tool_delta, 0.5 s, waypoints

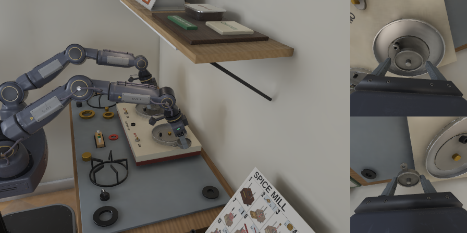R 66 692 1006, 35 93 8, -22 0 98, 63. L -85 705 1379, 30 95 -10, 35 -1 94, 96. Base. Camera 827, 2 50 87, 100 -4 0

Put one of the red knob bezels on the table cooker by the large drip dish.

R517610470502500505494 L566506439495506482464 B500500500
